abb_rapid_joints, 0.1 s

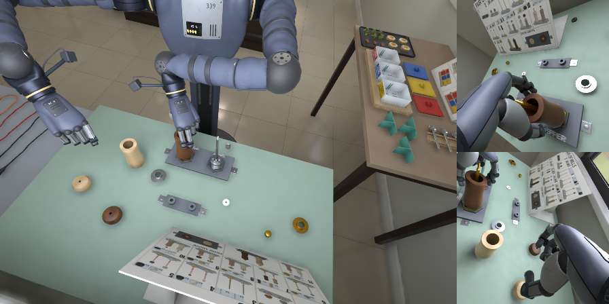R joints 94 80 -98 114 102 -50 -21, 471 -302 193, 0 0 -100, 65 76 0, 29, tips 16 16 107, 16 78 107, 6 43 74, -10 40 66, -21 39 59. L joints 87 -1 -104 110 58 -106 138, 404 -54 128, 0 0 -100, -89 -45 0, 58, tips 15 -10 124, 24 -83 125, 7 -83 125, -10 -40 66, -22 -39 59. Torso joints 770. Base. Camera 847 41 711, -55 8 -83, 1 100 9
T_ROB_R: MoveAbsJ [93.7,80.0,-98.3,113.6,101.5,-50.4,-21.2], vmax, fine, tool0;
T_ROB_R: g_MoveTo 29.4;
T_ROB_R: Set_thumb [15.5,16.2,106.8];
T_ROB_R: Set_index [16.0,77.7,107.3];
T_ROB_R: Set_middle [6.3,43.4,74.1];
T_ROB_R: Set_ring [-10.0,39.8,66.0];
T_ROB_R: Set_little [-21.1,38.8,59.4];
T_ROB_L: MoveAbsJ [86.9,-0.6,-103.6,110.3,57.6,-106.2,137.6], vmax, fine, tool0;
T_ROB_L: g_MoveTo 57.9;
T_ROB_L: Set_thumb [14.8,-10.3,124.4];
T_ROB_L: Set_index [24.0,-83.4,125.2];
T_ROB_L: Set_middle [6.7,-83.1,125.4];
T_ROB_L: Set_ring [-9.7,-40.4,65.9];
T_ROB_L: Set_little [-21.6,-38.7,59.4];
Set_torso [769.9];
Set_base [0.0,0.0,0.0];

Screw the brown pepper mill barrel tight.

T_ROB_R: g_MoveTo 29.5;
T_ROB_R: Set_thumb [15.2,15.5,106.9];
T_ROB_R: Set_index [16.1,78.3,107.2];
T_ROB_R: Set_middle [6.3,43.5,74.2];
T_ROB_R: Set_ring [-10.0,39.7,66.0];
T_ROB_R: Set_little [-20.8,38.8,59.4];
T_ROB_L: MoveAbsJ [86.9,-0.7,-103.6,110.3,57.8,-106.3,137.5], vmax, fine, tool0;
T_ROB_L: g_MoveTo 55.1;
T_ROB_L: Set_thumb [14.8,-13.3,124.4];
T_ROB_L: Set_index [24.0,-80.4,125.2];
T_ROB_L: Set_middle [6.7,-80.1,125.3];
T_ROB_L: Set_ring [-9.8,-39.7,65.4];
T_ROB_L: Set_little [-21.4,-38.7,59.5];
Set_base [0.1,0.0,0.0];
